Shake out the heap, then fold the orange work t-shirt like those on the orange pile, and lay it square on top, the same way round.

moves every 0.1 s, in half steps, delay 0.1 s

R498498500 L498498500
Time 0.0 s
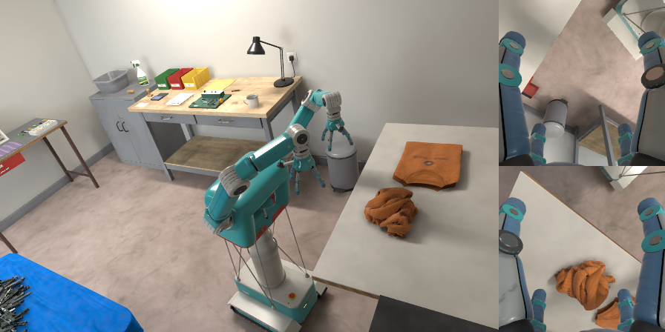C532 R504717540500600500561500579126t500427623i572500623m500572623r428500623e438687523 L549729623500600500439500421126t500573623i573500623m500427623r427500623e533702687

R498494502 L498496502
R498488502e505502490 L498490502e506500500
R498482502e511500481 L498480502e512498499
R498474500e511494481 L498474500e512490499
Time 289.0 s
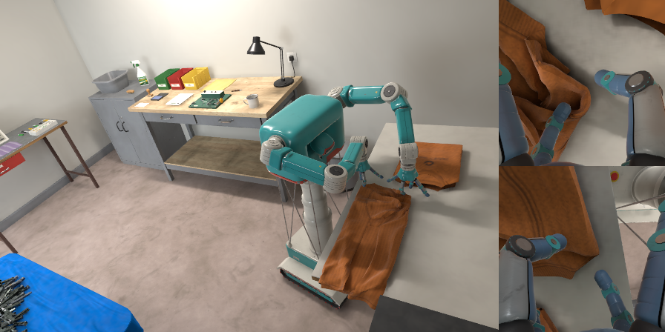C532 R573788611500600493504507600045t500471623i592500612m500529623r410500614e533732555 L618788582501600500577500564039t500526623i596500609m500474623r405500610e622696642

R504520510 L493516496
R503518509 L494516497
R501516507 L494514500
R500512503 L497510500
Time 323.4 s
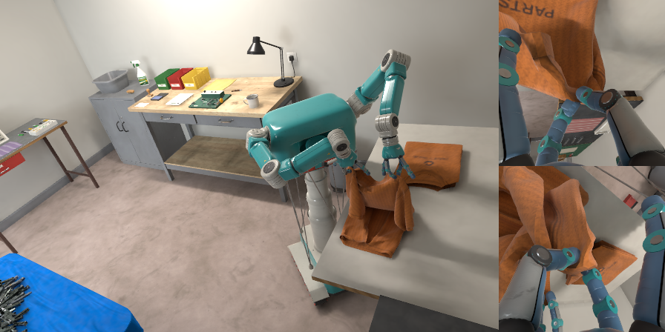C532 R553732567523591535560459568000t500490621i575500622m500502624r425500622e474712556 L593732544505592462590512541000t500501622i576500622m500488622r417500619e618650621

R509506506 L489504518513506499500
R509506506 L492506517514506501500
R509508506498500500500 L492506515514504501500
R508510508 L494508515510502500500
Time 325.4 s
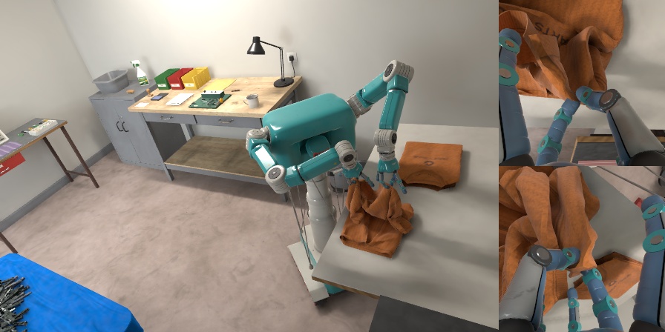C532 R557750569520593531564463568000t500490621i575500622m500502624r425500622e476720557 L589750550503598483592505539000t500501623i576500622m500488622r417500619e617658611

R498500501
hold
L500496502
hold
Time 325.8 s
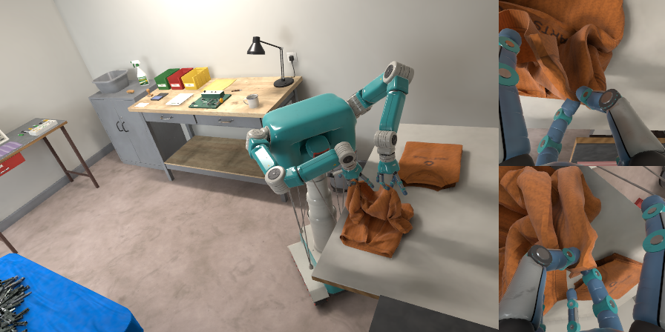C532 R557751569520593531564463568000t500490621i575500622m500502624r425500622e476721556 L589751550503598483592504540000t500501623i576500622m500488622r417500619e617658611

hold
hold
hold
hold
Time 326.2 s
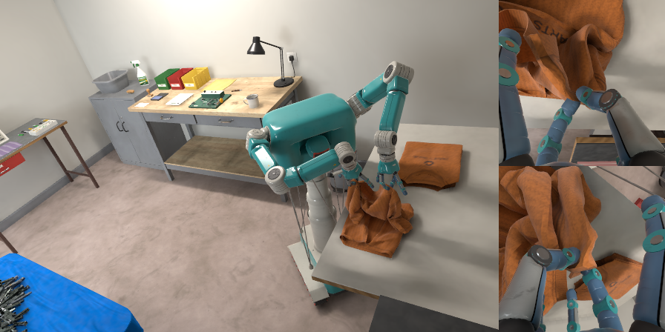C532 R557751569520593531564463568000t500490621i575500622m500502624r425500622e476721556 L589750550503598483592504540000t500501623i576500622m500488622r417500619e617658611

R492498490 L492498490498498501500
R487498478 L487498478498496501500
R482498471502502499500 L484498471498494501500
R482498471 L484498471496494501500
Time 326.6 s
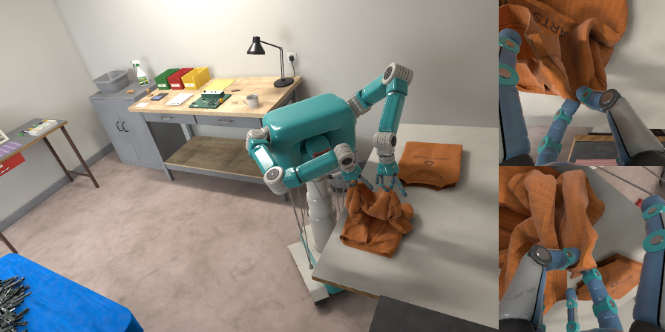C532 R554751565521592532564462567000t500490621i575500622m500502624r425500622e474721556 L587751545502598481591506542000t500501623i576500622m500488622r417500619e615660609

R483498475 L486498474496496501500
R483498475 L486498474496496501500
R483498475 L486500474496494501500
R483498475502502500500 L488500474496494501500
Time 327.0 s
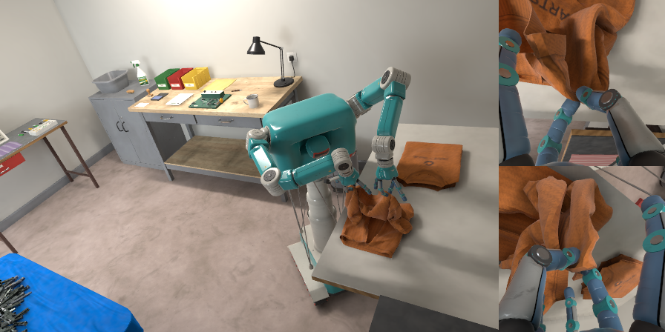C532 R551751560521592532564462567000t500490621i575500622m500502624r425500622e471721555 L584751540502598479589507545000t500501623i576500622m500488622r417500619e612662606

R485500476 L487498476495494503500
R485500476 L488498474495494503500
R485500478 L490502475495494503500
R483502477500502500500 L490502475493494502500
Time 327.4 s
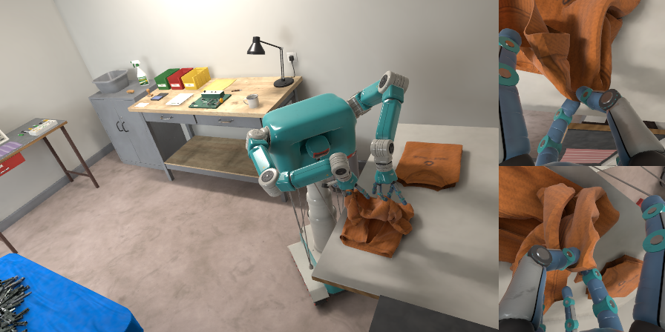C532 R548752553521592533565461566000t500490621i575500622m500502624r425500622e468721555 L581752533502597476586511549000t500501622i576500622m500488622r417500619e608665602

R483504477 L490502475493494502500
R483504477500502500500 L490504475493492502500
R483504477500504500500 L492506473493492504500
R482506479 L492508473493494502500
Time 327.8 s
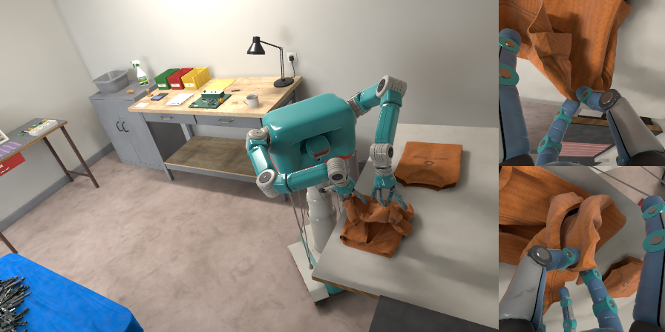C532 R544753549522592533566461565000t500490621i575500622m500502624r425500622e467722555 L580753528501596471584515553000t500501622i576500622m500488622r417500619e606667600

R482508479500502498500 L492508473493494502500
R482510479500502498500 L494510474493492504500
R482510481 L496510476493492504500
R483510484500502500500 L496510476493492502500
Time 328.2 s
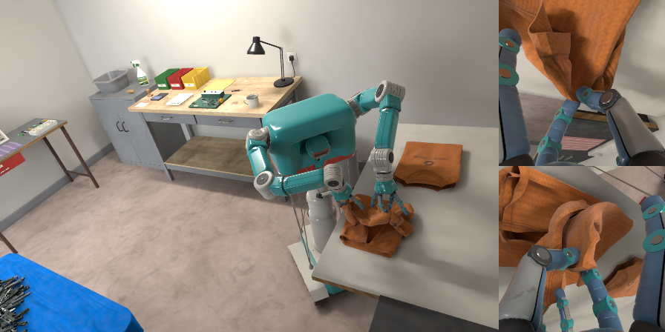C532 R540756543523592533566460563000t500490621i575500622m500502624r425500622e463723554 L578756521500594466580520556000t500501622i576500622m500488622r417500619e603672597

R483510485 L497510479493494502500
R485512486500502500500e486500499 L497512479493494504500
R486514488500504500500 L499514479495492505500
R486514488 L502516482497492505500
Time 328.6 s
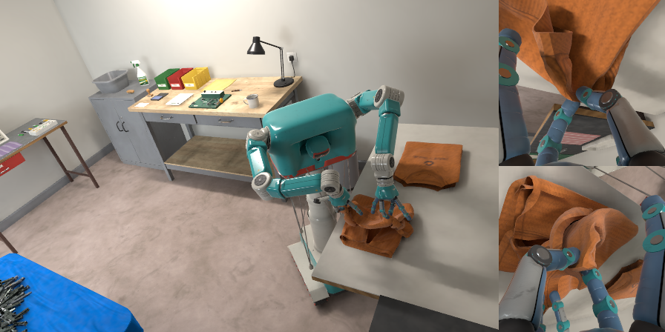C532 R537759540524591533568460562000t500490621i575500622m500502624r425500622e460724554 L578759515500593462576525560000t500501622i576500622m500488622r417500619e601676594

R486516490499502498500 L502516482499492506500
R483520492499504498500 L505518481499492506500
R483522494 L505522481499490506500
R485522494500502500500 L504522483497490505500
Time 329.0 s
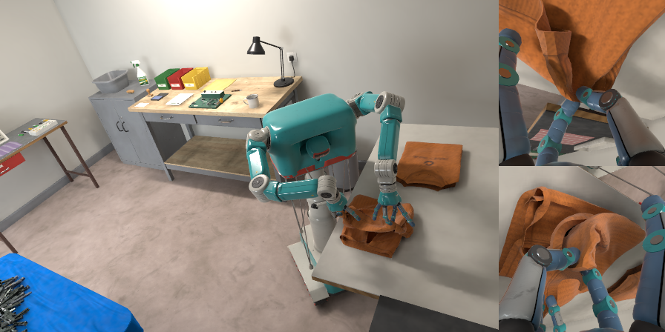C532 R534764537526591532569460561000t500490621i575500622m500502624r425500622e457727554 L579764511498592461571528564000t500501622i576500622m500488622r417500619e601682592

R489522495498502500500 L504522484497492505500
R489520495 L505522489497492505500
R490520498500502500500 L502520490499492504500
R490520498500504500500 L502520492499494504500
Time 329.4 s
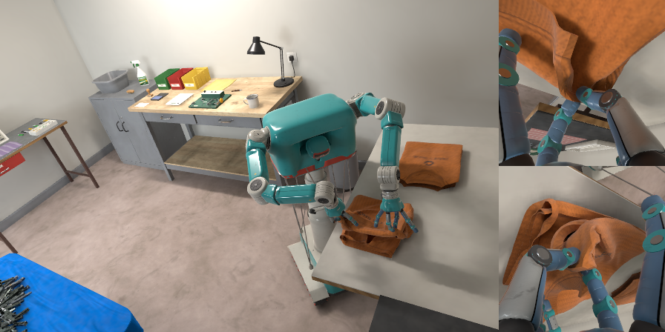C532 R531769536526591531569460560000t500490621i575500622m500502624r425500622e454730555 L580769508497591460566532568000t500501622i576500622m500488622r417500619e601687590

R492520498500504500500 L502520492499496504500
R494520501500504500500 L503520495501494504500
R494520501 L503520497501494504500
R494518499500502500500 L500518498
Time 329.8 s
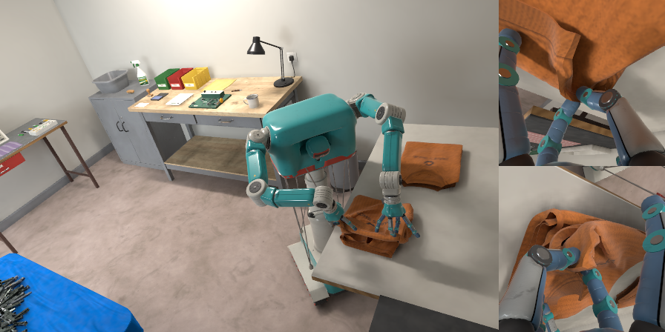C532 R530774536527591530571460558000t500490621i575500622m500502624r425500622e453732556 L580774506496591460562534570000t500501622i576500622m500488622r417500619e601692589

R498510500500502500500 L500508500500498502500
R500502502 L500500500
hold
hold
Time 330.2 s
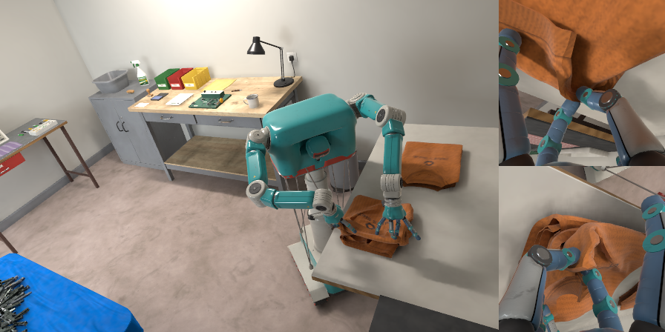C532 R530776535527591530571460557000t500490621i575500622m500502624r425500622e452733556 L580776506495591460562534571000t500501622i576500622m500488622r417500619e601694588

hold
hold
hold
hold
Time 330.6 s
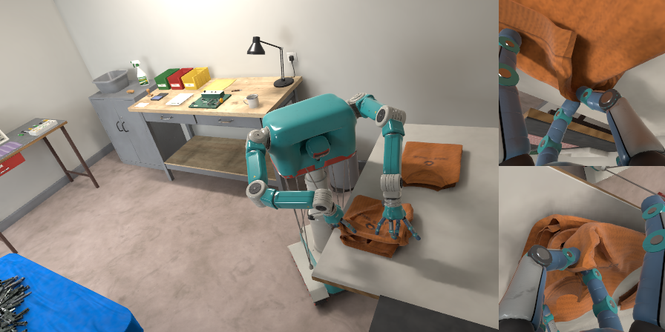C532 R530776535527591530571460557000t500490621i575500622m500502624r425500622e452733556 L580776506495591460562534571000t500501622i576500622m500488622r417500619e601694588

R498506500 L500504500
R498516500 L499512498
R498520500500500498500 L497516497
R497518497 L497514497
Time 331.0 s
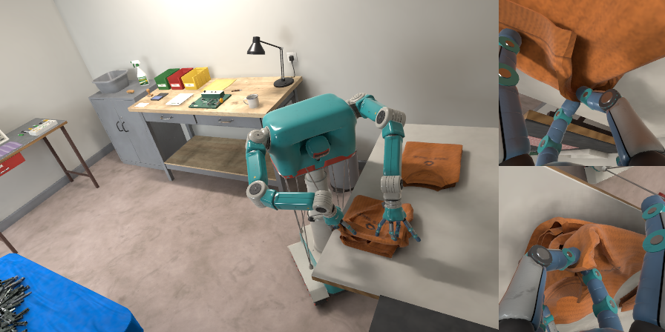C532 R530779535528591530571459557000t500490621i575500622m500502624r425500622e452735556 L580778505495591460562534571000t500501622i576500622m500488622r417500619e600696588

R497518497 L497512497500500502500
R497520497 L496514499
R499520498 L499514498
R498518500 L499514498
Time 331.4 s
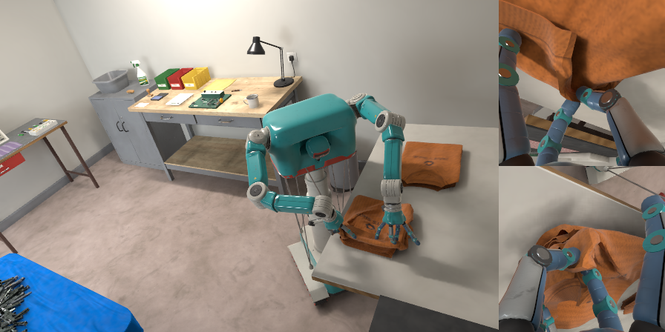C532 R529783534528591530571459557000t500490621i575500622m500502624r425500622e452737557 L579781504494591460561535571000t500501622i576500622m500488622r417500619e600699587

R496518499502500499500 L499514498
R497518497 L499512498
L498506500
hold
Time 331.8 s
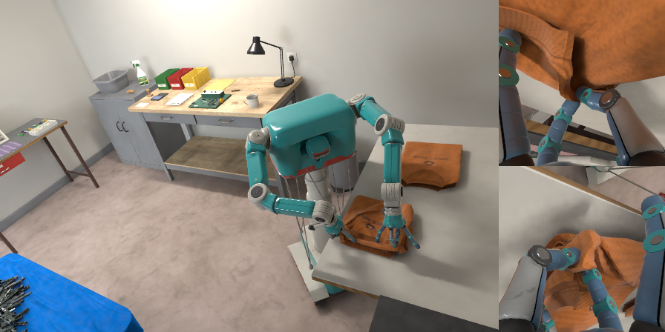C532 R528788533529590532571458557000t500490621i575500622m500502624r425500622e453739558 L579785503495591460562535571000t500501622i576500622m500488622r417500619e599703586

R500496502
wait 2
R500498502
Rt500521485i503500498m500467467r497500498 Lt500479481i503500499m500532473r496500497
Rt500505495i511500494m500490487r489500494 Lt500499494i510500494m500514490r491500494
Rt500489501i512500494m500516498r488500494 L500498500t500518500i512500493m500493499
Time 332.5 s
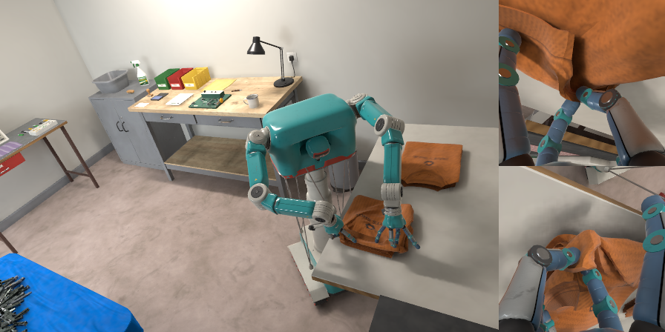C532 R528787533529590531571458557000t500490621i577500621m500502624r423500621e453739558 L579785503495591460561535571000t500502622i578500621m500488622r417500619e599703586

Rt500484502i515500491m500523499r485500491 Lt500521501i514500491m500485501r488500490
Rt500483504i510500492m500526501r490500493 Lt500522502i513500491m500482503
R500496500t500492502i508500493m500515502 Lt500511501i508500494m500489502
Rt500499501i506500495m500505501r497500497 Lt500503501m500496501r495500496
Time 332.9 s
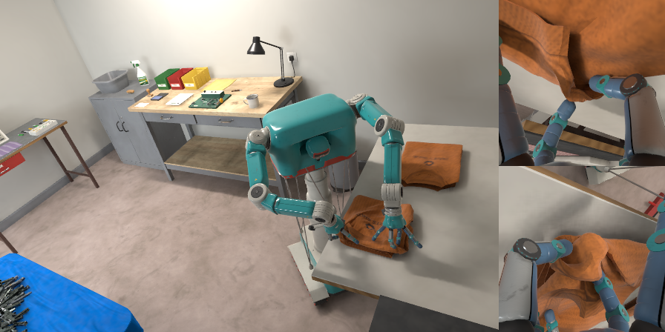C532 R528788533529590532571458557036t500474623i591500613m500524622r408500612e453739558 L579785503495591460561535571035t500525623i594500611m500476622r408500612e599703586

Ri506500495r497500497
Ri503500497r497500497 Lt500499500i501500499r498500498
Rr498500498 Lr498500498
R498496500
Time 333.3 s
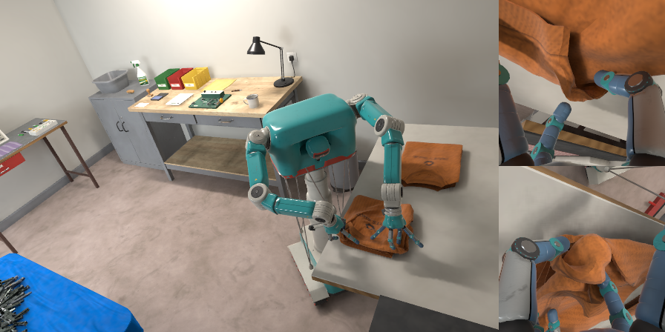C532 R528787533529590532571458557037t500475624i595500609m500525623r408500612e453739558 L579785503495591460561535571038t500525623i596500609m500474623r406500610e599703586

R497496497i501500499 L498496500r497500497
R497496497r498500498
R497496497 L498498500
R497496497
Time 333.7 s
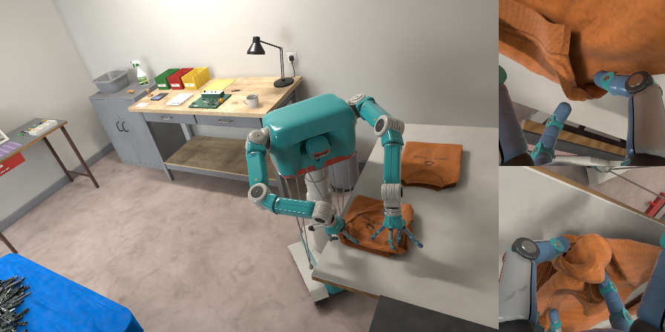C532 R528787532529590532571458557037t500475624i596500609m500525623r409500613e453739558 L579785503495591460561535571038t500525623i596500608m500474623r406500611e598704586

R497496497 L498496500
R497494497r496500497 L497494497498500501500
R495490495 L493492494495500503500
R492486490 L492490492493500502500
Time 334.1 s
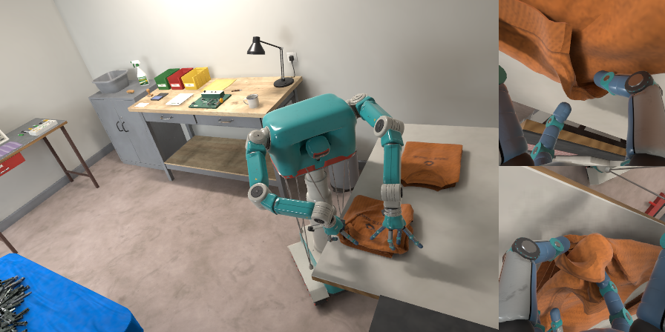C532 R527787531529590532571458557037t500475624i596500608m500525623r409500613e453738557 L578785502494591459561536570038t500525623i596500608m500474623r406500611e598704586

R491484487r497500497 L489486487492500500500
R489482485r497500497 L487482485492500500500
R491478485r497500497 L489480487491500502500
R491476487 L490478489491500502500
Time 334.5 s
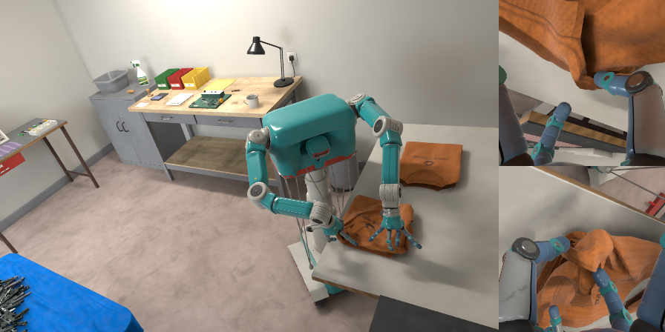C532 R525784528529590532571458557037t500475624i596500608m500525623r407500612e453736557 L576782499493588454561540568038t500525623i596500608m500474623r406500611e596704586

R492476490 L493478494492500500500
R494476492498500501500 L494478499494500499500
R496474493 L496476501497504495500
R495472495495498503500 L495474505499506494500
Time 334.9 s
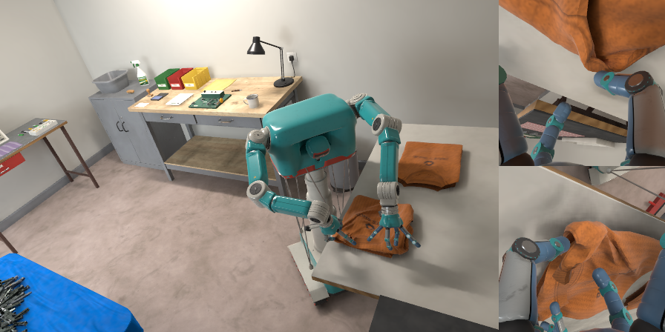C532 R524780526528591531571458557037t500475624i596500608m500525623r407500611e453734556 L574778497493586449561544566038t500525623i596500608m500474623r406500611e596701586

R495472495495498503500 L494474507499506494500
R495470495495498503500 L494470507499506494500
R497468495495500503500 L492470506499506494500
R497466497495500503500 L492468508499506494500
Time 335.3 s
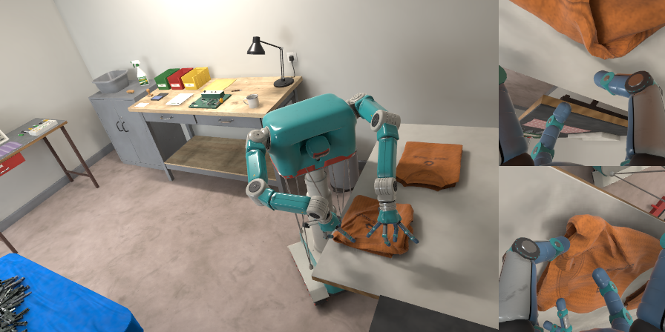C532 R523773524526592528571462559037t500475624i596500608m500525623r407500611e453729555 L573772498495586449566541563038t500525623i596500608m500474623r406500611e595695587

R497466497495498503500e499474494 L491468512501506494500
R499464498495498503500 L491466512501506494500
R498462500497498503500 L491466512499506494500
R498460500495498505500 L490462514499506494500
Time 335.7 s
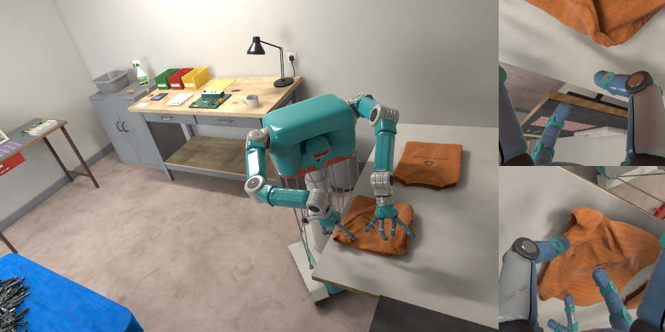C532 R522766523523594525571466561037t500475624i596500608m500525623r407500611e453724554 L571766500497587450571537560038t500525623i596500608m500474623r406500611e594688589

R498462501 L492462517499506494500
R500470502498500501500 L495470513501506496500
L496486507500502498500
L498496501
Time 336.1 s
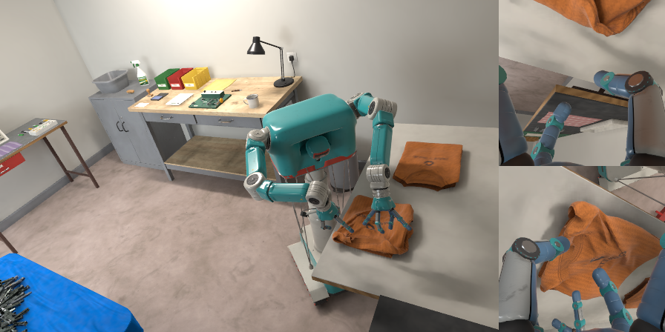C532 R522760523521595523572469562037t500475624i596500608m500525623r407500611e453721554 L570760503498587450574535557038t500525623i596500608m500474623r406500611e593683590

hold
hold
L501506513504502501500
L502518527510502502500
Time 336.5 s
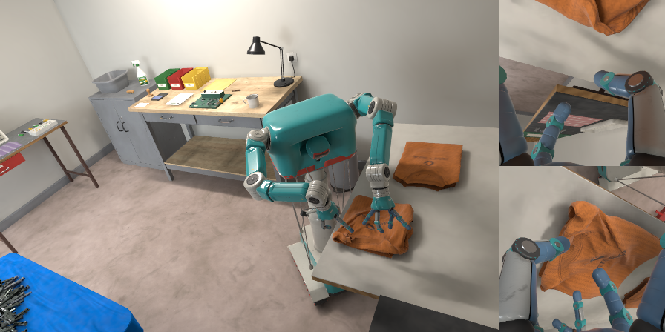C532 R522760523521595523572469562037t500475624i596500608m500525623r407500611e453721554 L570760503498587450574534557038t500525623i596500608m500474623r406500611e594683590

L502524533513500505500
L502526533513500505500
L501526531513502505500
L501524529515502506500
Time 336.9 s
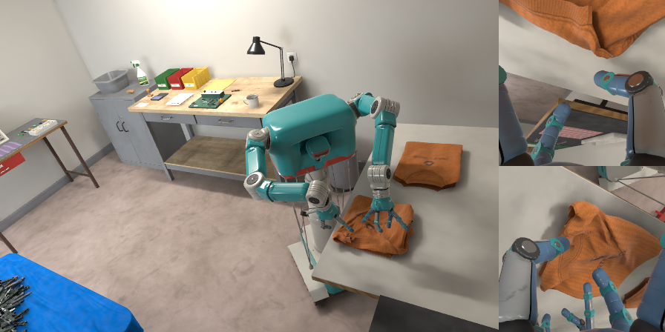C532 R522760523521595523572469562037t500475624i596500608m500525623r407500611e453721554 L570766510495591459574531560038t500525623i596500608m500474623r406500611e597684590

L502524527516502504500
L501524523514502503500
L499524520513502505500
L500522516513502505500
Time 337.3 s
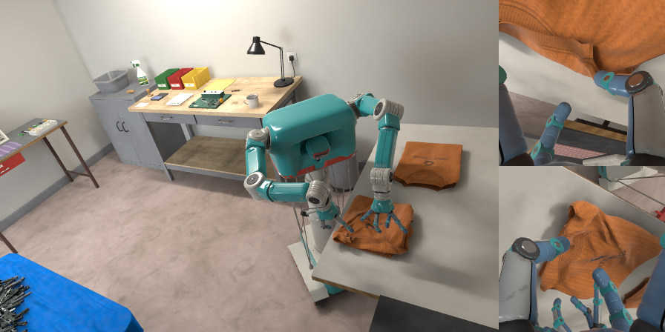C532 R522760523521595523572469562037t500475624i596500608m500525623r407500611e453721554 L570772515491595469574527562038t500525623i596500608m500474623r406500611e600688590

L499522512513500505500
L498524508514500503500
L497526505510502502500
L497524505
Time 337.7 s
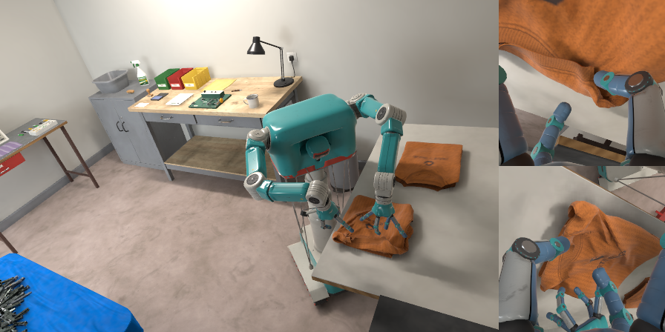C532 R522760523521595523572469562037t500475624i596500608m500525623r407500611e453721554 L570778517488597479573523564038t500525623i596500608m500474623r406500611e601695588

L497522503
L497524503
L496522501
L498518500
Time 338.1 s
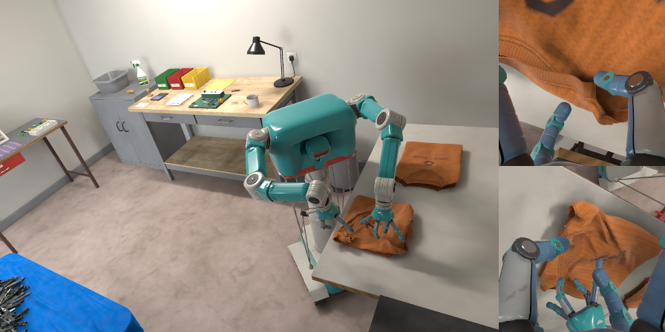C532 R522760523521595523572469562037t500475624i596500608m500525623r407500611e453721554 L570783517487597480574523564038t500525623i596500608m500474623r406500611e600698587

L498514500
L498510500
L498506500
L498504500
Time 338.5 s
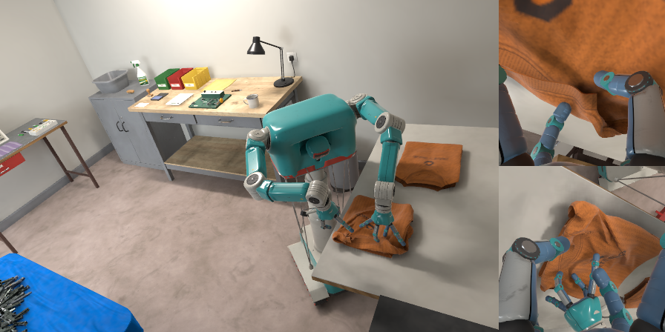C532 R522760523521595523572469562037t500475624i596500608m500525623r407500611e453721554 L569788517487597480574523564038t500525623i596500608m500474623r406500611e599702587

L498502501
hold
hold
L502496499t500499500m500502500r497500498
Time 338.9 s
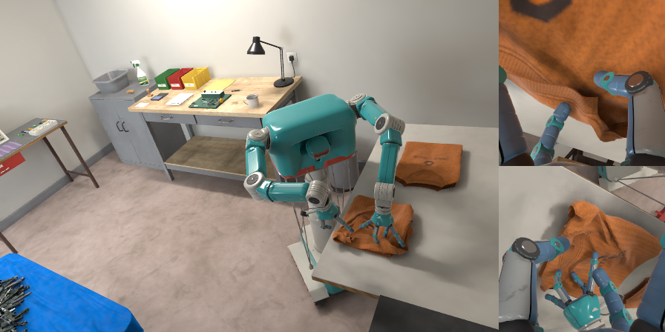C532 R522760523521595523572469562037t500475624i596500608m500525623r407500611e453721554 L569788517487597479574523564038t500525623i596500608m500474623r406500611e599702587

L503496495t500495500m500505500
L503498497
L502498499t500495500m500505500
L502496499t500495500m500505500
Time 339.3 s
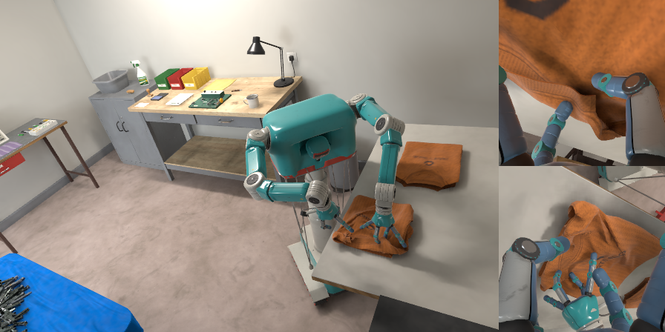C532 R522760523521595523572469562037t500475624i596500608m500525623r407500611e453721554 L570789516487597480574523564029t500521623i596500608m500478623r404500609e599703586

Lt500495500m500505500
Lt500495500m500505500
Lt500495500m500505500
Lt500495500m500505500
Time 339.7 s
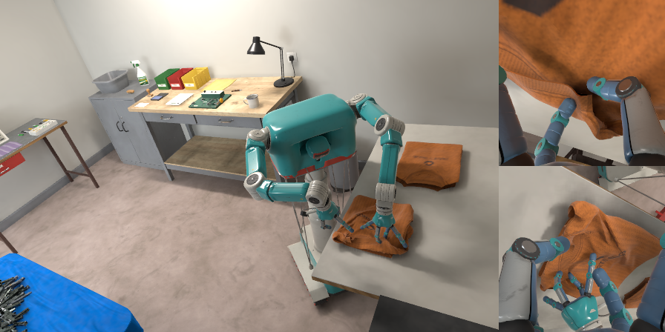C532 R522760523521595523572469562037t500475624i596500608m500525623r407500611e453721554 L570788515487597479574523564018t500515623i596500608m500484623r404500608e599704586

Lt500495500m500506500
L500496502t500495500m500506500
Lt500495500m500506500
Lt500495500m500506499
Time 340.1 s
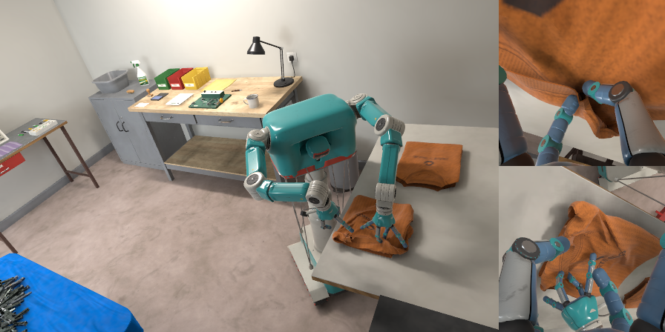C532 R522760523521595523572469562037t500475624i596500608m500525623r407500611e453721554 L570788516487597479574523564006t500509623i596500608m500489624r404500608e599703586

L500494502t500495500m500507499
Lt500495500m500507501
Lt500494499m500508501
L500494500498500501500m500510499
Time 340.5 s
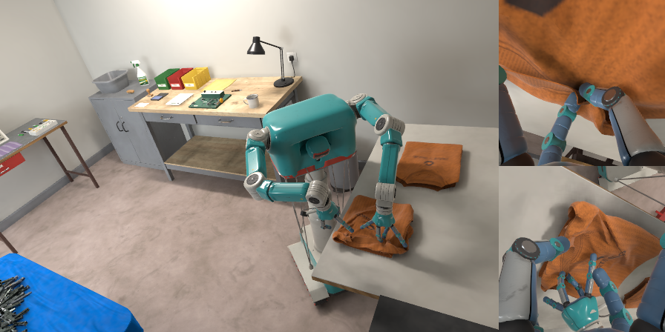C532 R522760523521595523572469562037t500475624i596500608m500525623r407500611e453721554 L570788516487597479574523564000t500506625i596500608m500492626r404500608e599703586

L499490498496498501500t500484490i498500502m500525485r502500502
L497486495495498503500t500474480i495500504m500542468r505500504
R500496502 L495484495495500503500t500467471i495500504m500549452
L496482493494500501500i495500504r505500504
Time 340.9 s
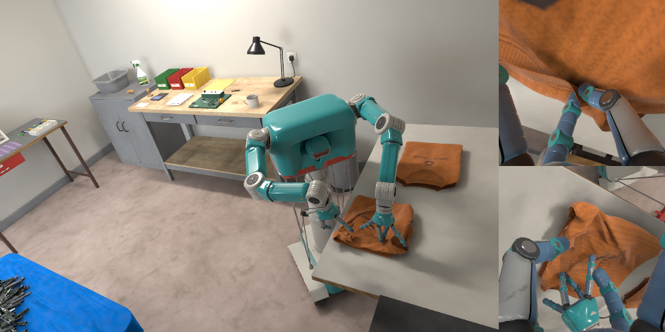C532 R522760523521595523572469562037t500475624i596500608m500525623r407500611e453721554 L569786515486596477573526564000t500504624i595500610m500495627r405500610e599702587

L500504498500500500500i495500504r505500504
L505500495i495500504r505500504
Lt500470474i494500504m500545454r506500504
Li494500504r506500504
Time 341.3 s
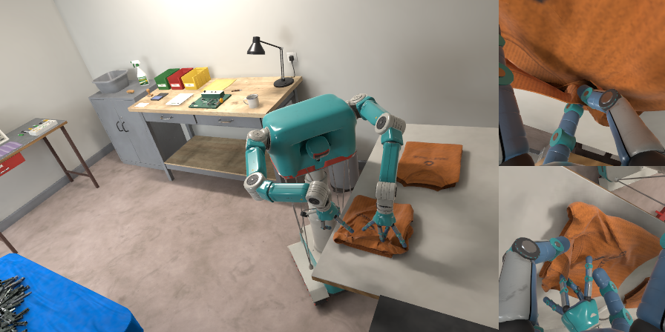C532 R522760522521595523572469562037t500475624i596500608m500525623r407500611e453721554 L570786514487596477573525564000t500503623i588500615m500498626r412500615e600702587

Lr506500503
Li496500503r505500503
R500498502 Lr504500502
Li499500500r504500502
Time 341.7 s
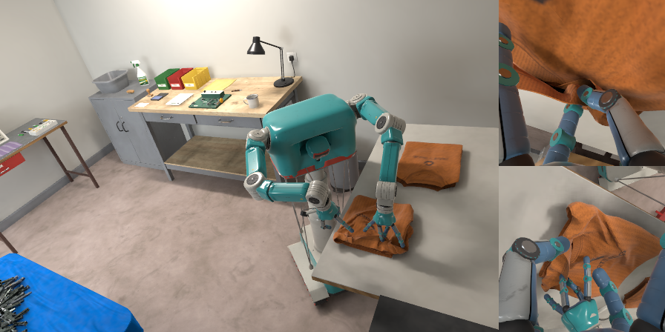C532 R522760522521595523572469562037t500475624i596500608m500525623r407500611e453721554 L570786514487596477573525564000t500502623i583500619m500497627r419500619e600702587

Li502500498
Lr503500501
Lr503500501
hold
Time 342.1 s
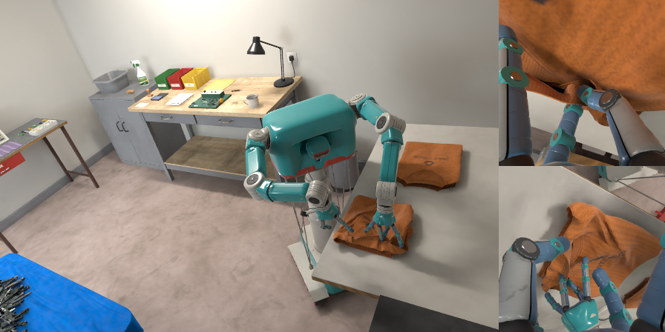C532 R522760523521595523572469562037t500475624i596500608m500525623r407500611e453721554 L570786514487596477573525564000t500502623i580500620m500497627r424500621e600702587

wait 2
L497488497496500501500
L495480495493500502500
L494476492491500502500
L494478490491500502500
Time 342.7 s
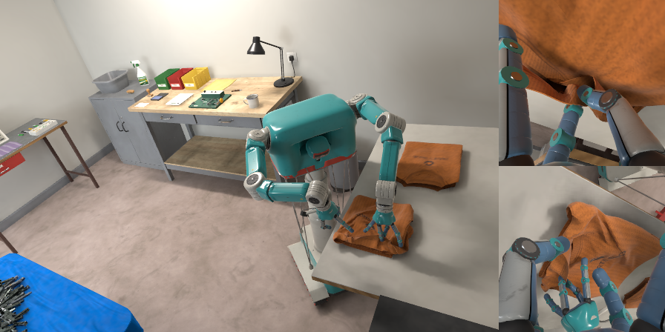C532 R522760523521595523572469562037t500475624i596500608m500525623r407500611e453721554 L569784514486595474572528563000t500502623i580500620m500497627r425500622e600699587

L492482490491500502500
L492486490491500502500
L493488488491500502500
L491490487491500502500
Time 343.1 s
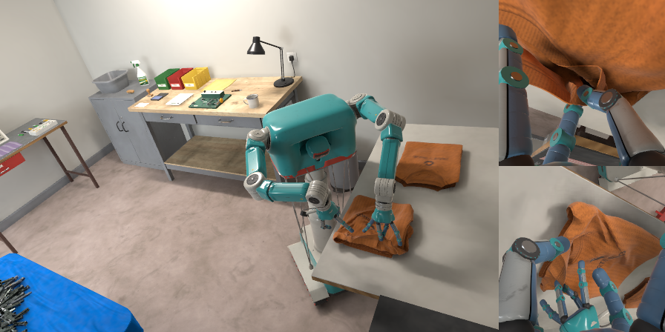C532 R522760523521595523572469562037t500475624i596500608m500525623r407500611e453721554 L568781511484593468572533561000t500502623i580500620m500497627r425500622e600698587

L491494485491498504500
L491498485491498504500
L489500485491498502500
L488500483491498502500
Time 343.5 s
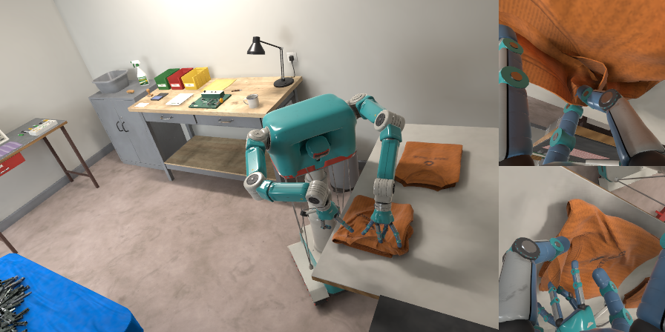C532 R522760523521595523572469562037t500475624i596500608m500525623r407500611e453721554 L566780507483591462571539559000t500502623i580500620m500497627r425500622e598699587

L488502483493498502500
L490502483493496504500
L490502483491496504500
L491502485491498502500
